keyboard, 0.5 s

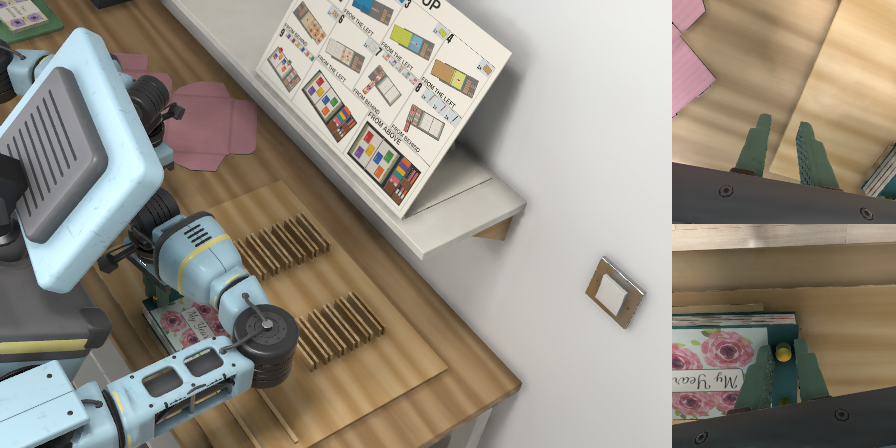R -184 1317 1059, 0 100 1, -72 0 69, 21. L -228 1270 1285, 0 100 1, 67 1 -74, 26. Base. Camera 1380, 7 72 69, 99 -10 0

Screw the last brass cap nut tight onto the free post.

R> q53 x10
